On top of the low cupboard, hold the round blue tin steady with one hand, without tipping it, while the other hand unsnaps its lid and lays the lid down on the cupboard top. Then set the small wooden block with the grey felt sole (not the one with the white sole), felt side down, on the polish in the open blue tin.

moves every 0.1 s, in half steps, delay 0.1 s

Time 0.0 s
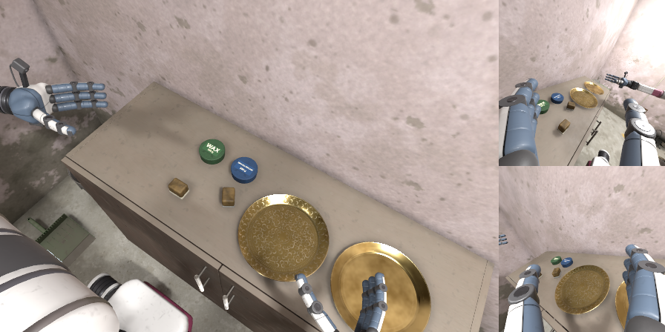C557 R548656285496507600597522503126t500425645i523574647m500574647r477574647e511637159 L416635370599507490493469405126t500576645i523426647m500426647r477426647e290633334

hold
Li500498499r500498499
Li500490495r500490495
Li500486493r500486493
Li500480489r500480489
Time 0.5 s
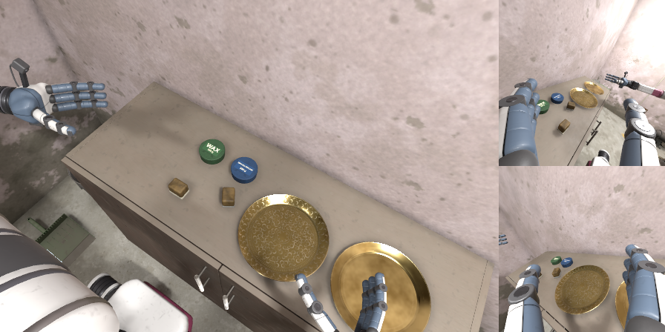C557 R548656285496507600597522503126t500425645i523574647m500574647r477574647e511637159 L416635370599507490493469405126t500576645i523424646m500426647r477424646e290633334

Li500484491r500484491
Li500487491r500487491
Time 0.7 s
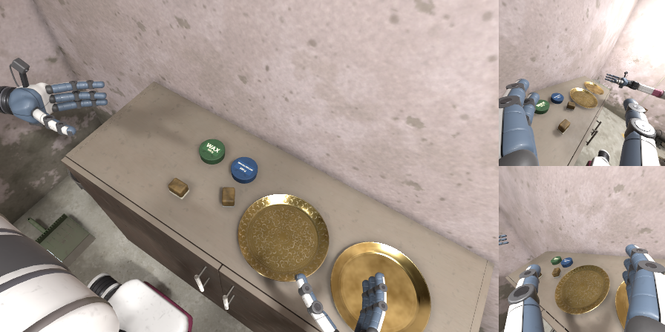C557 R548656285496507600597522503126t500425645i523574647m500574647r477574647e511637159 L416635370599507490493469405126t500576645i523413640m500426647r477413640e290633334

Li500491492r500491492
hold
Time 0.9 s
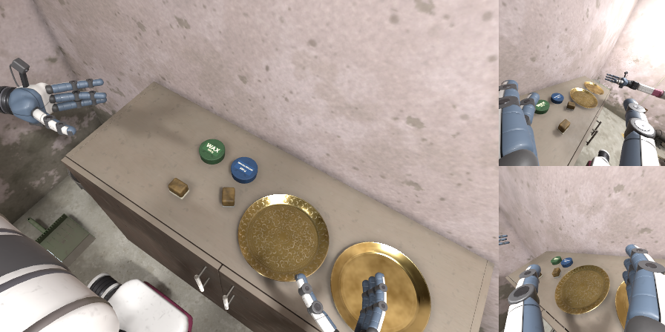C557 R548655285496507600597522503126t500425645i523574647m500574647r477574647e511637159 L416635370599507490493469405126t500576645i523402633m500426647r477402633e290633334

hold
Ri500503499r500503499
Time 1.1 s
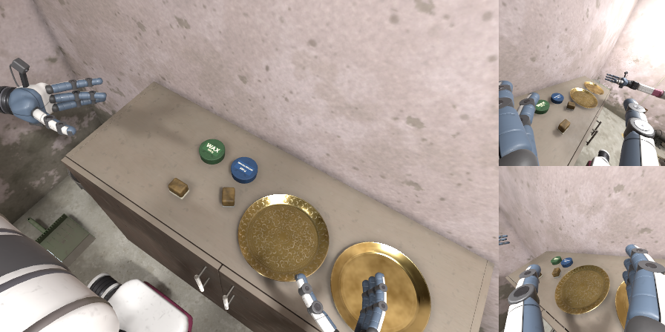C557 R548655285496507600597522503126t500425645i523574647m500574647r477574647e511637159 L416635370599507490493469405126t500576645i523400631m500426647r477400631e290633334

Ri500511495r500511495 Li500499500r500499500
Ri500517491r500517491
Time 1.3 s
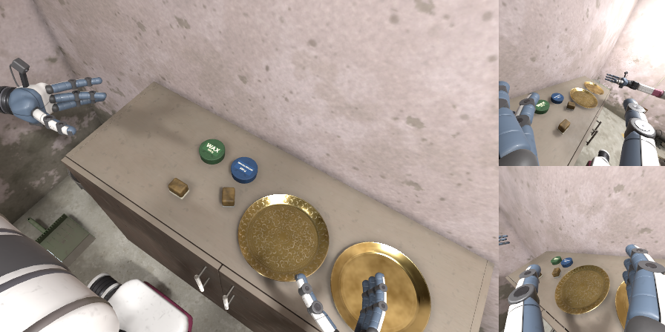C557 R548656285496507600597522503126t500425645i523575646m500574647r477575646e511637159 L416635370599507490493469405126t500576645i523398629m500426647r477398629e290633334

Ri500519489r500519489
Ri500514491r500514491
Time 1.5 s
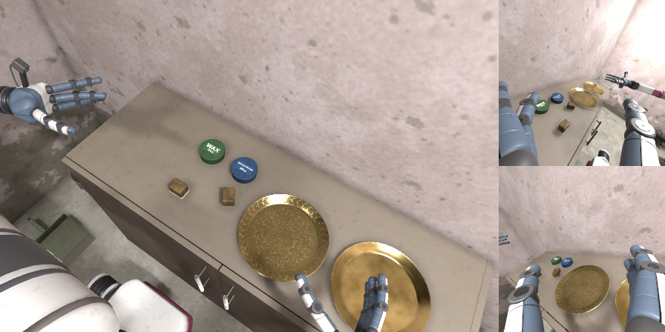C557 R548655285496507600597522503126t500425645i523582643m500574647r477582643e511637159 L416635370599507490493469405126t500576645i523397628m500426647r477397628e290633334

Ri500512491r500512491
Ri500509493r500509493
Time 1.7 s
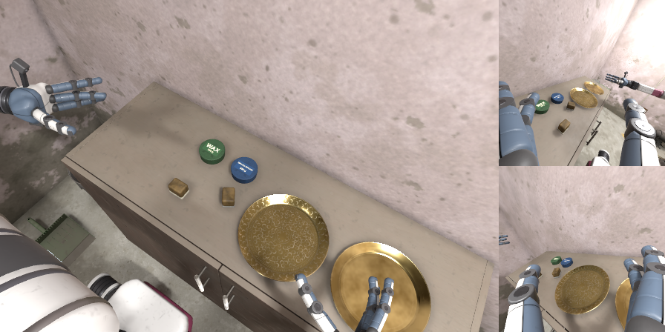C557 R548656285496507600597522503126t500425645i523593637m500574647r477593637e511637159 L416635370599507490493469405126t500576645i523397629m500426647r477397629e290633334

hold
Rt500501500i500504497m500499500r500504497 Lt500499500m500501500
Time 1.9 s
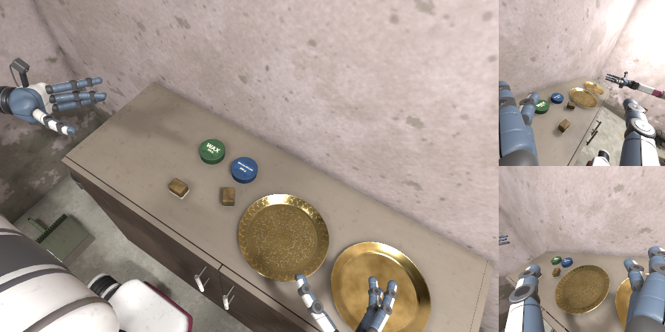C557 R548655285496507600597522503126t500424645i523599632m500574647r477599632e511637159 L416635370599507490493469405126t500576645i523397629m500426647r477397629e290633334

R498502505499498498500t500509500m500491500 L507504501t500491500m500509500
R495506515497494497500t500512500m500488500 L516510502503502503500t500488500m500512500
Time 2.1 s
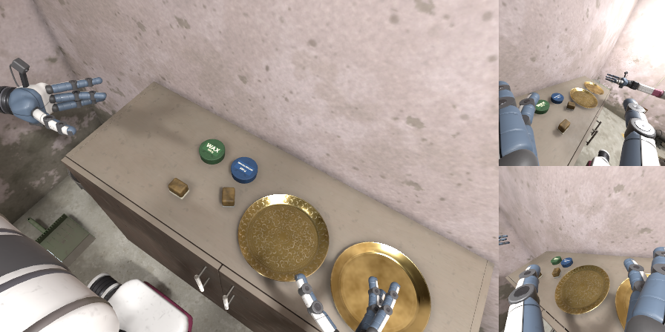C557 R548655285496507600597522503126t500424645i523602630m500573647r477602630e511637159 L416635370599507490493469405126t500575645i523397629m500426647r477397629e290633334

R489512532493488494500t500511500m500489500 L535520505507506506500t500489500m500511500
R484518550491482489500t500509499m500490499 L556532510507510508500t500491499m500511499
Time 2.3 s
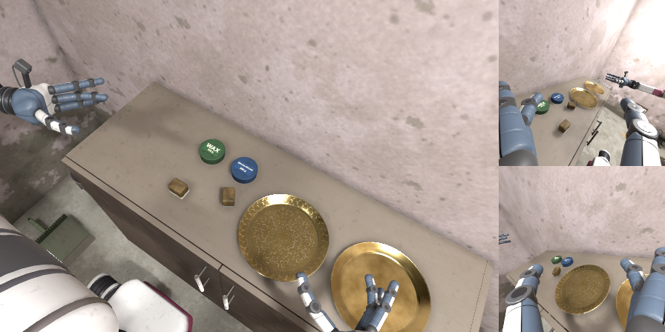C557 R547656286494508599598521504117t500431646i523603629m500566647r477603629e512637160 L417636370599508490493470405117t500569646i523398629m500434647r477398629e290632336

R478526567488478486500t500508499m500496499 L573546514511512511500t500493500m500504500
R474530580484472483500m500496500 L583556518514512514500t500494500m500504500
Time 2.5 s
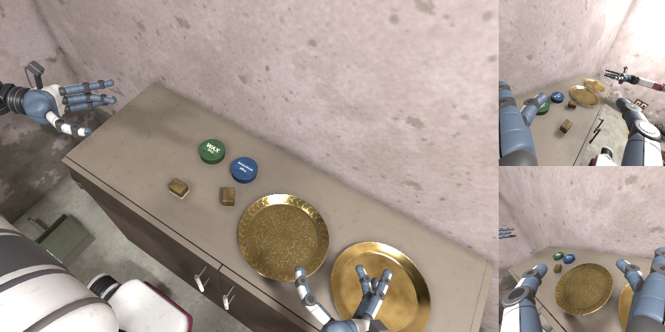C557 R545659293486513598598516512103t500438645i523603629m500558647r477603629e523634167 L425640371598512485489474404103t500562645i523398629m500442647r477398629e298620350

R472532585484470481500t500502501i500499501m500490501r500499501 L590562519516512517500t500498501m500510501
R473532587484470481500t500519502i500496504m500462497r500496504 L595562515515512515500t500481502i500503502m500538498r500503502e616454589
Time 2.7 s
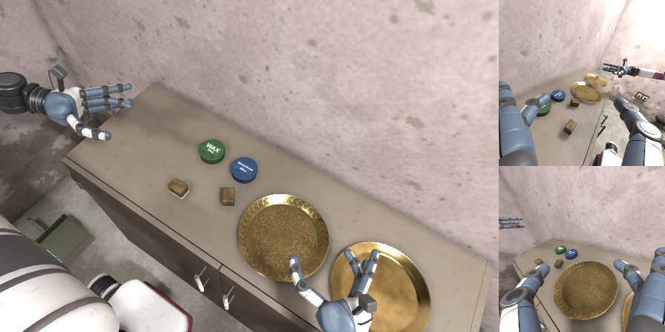C557 R542661299479518596597512519099t500441645i523603629m500557646r477603629e528631171 L431645372597516482486477404100t500559646i523398629m500442647r477398629e303612356

R471530587484470481500t500501500i500500499m500500499r500500499 L595558515514514514500t500499499i500500499m500500499r500500499e613482575
R468530586484470481500t500500499i500501499m500509499r500501499 L594556514514514514500t500488499i500501500m500511499r500501500
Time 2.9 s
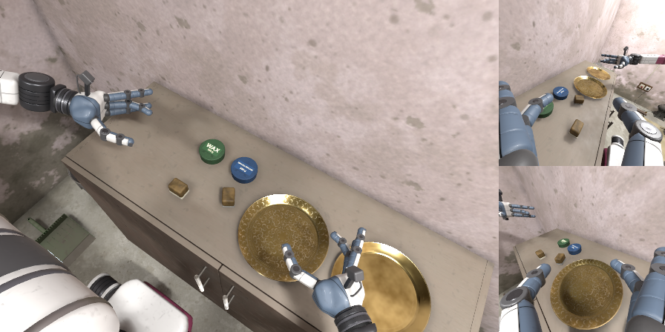C557 R539665309470525592595507529086t500443646i523602630m500546647r477602630e537626182 L441652374595523479483481403086t500557646i523398630m500453647r477398630e316606366

R469532588484470483500 L596556513515514515500t500506498i500498498m500480499r500498498
R471534587482470483500i500504496r500504496 L595558515515512515500
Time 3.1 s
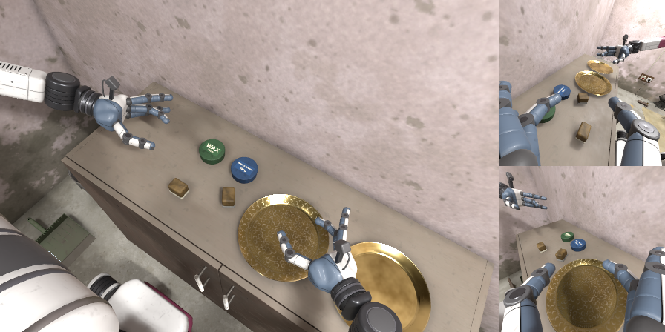C557 R536668318462533586592502540082t500446646i523600632m500546647r477600632e545618195 L451658376592529474478485404077t500552646i523399630m500457647r477399630e329605373

R471532587484470481500i500503497r500503497 L593558516516512513500i500499500m500487500r500499500
R468530586484470481500i500503497r500503497 L593556516516514513500i500499500r500499500
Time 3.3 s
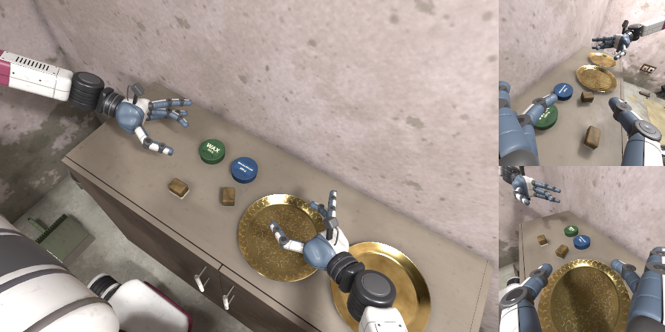C557 R532672327454540579587500550093t500443645i523600631m500554647r477600631e550613211 L462665377589536471474489404086t500554646i523398629m500450647r477398629e343604378

R468530586484470481500 L593556516515514515500m500498500
R469530588484470481500 L595556515515512515500
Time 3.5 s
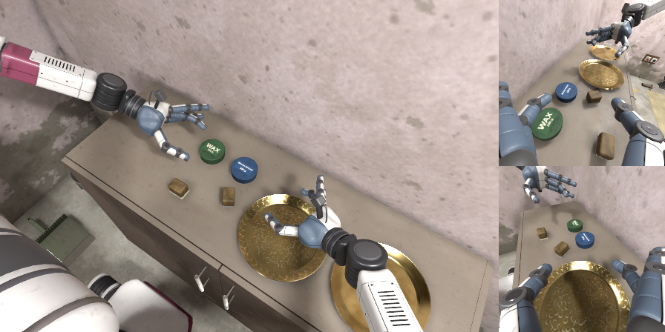C557 R528676339447550569578497562094t500444645i523600631m500555646r477600631e552607234 L474673379584543468467494406094t500556645i523397629m500445647r477397629e364605381

R467532589484470481500 L588554514514510514500
R467530589484470481500 L576548512513510512500
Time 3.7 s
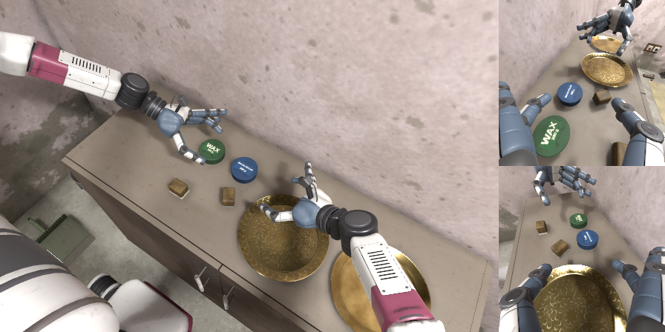C557 R526679345444556561572496569094t500444645i523600631m500555646r477600631e551606242 L482678380581548467464496407094t500556645i523397629m500445647r477397629e371605381

R468530586485472480500 L558536511510508509500
R469528584485472480500 L542526509507506508500
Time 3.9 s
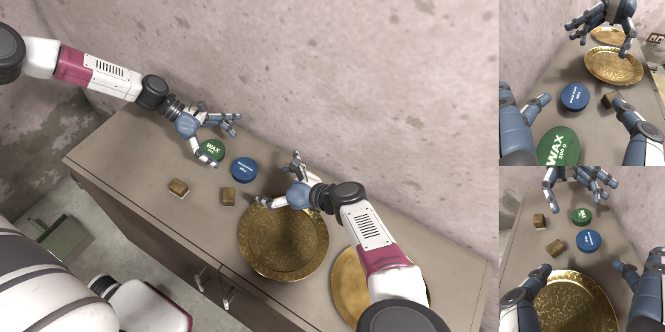C557 R521683357442565549561496579094t500443645i523600631m500555646r477600631e544605265 L492684381576554465459499409095t500557645i523397629m500444647r477397629e387608379

R473526571487476484500 L524514505506502504500
R478522558490482487500 L510506503
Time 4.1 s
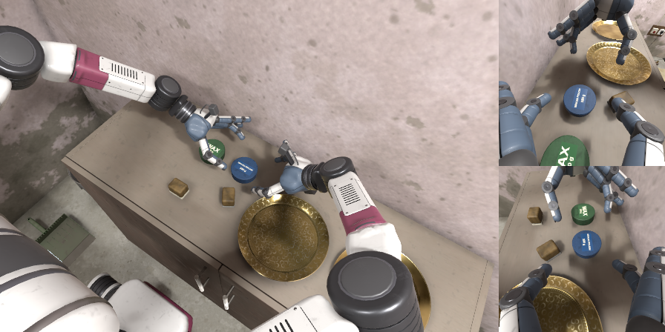C557 R519686364442570541554496584094t500443645i523600631m500555646r477600631e541606272 L495686382575556465457500410095t500557645i523397629m500444647r477397629e390609378

R484514541494488490500 L503502501
R491508525497492493500
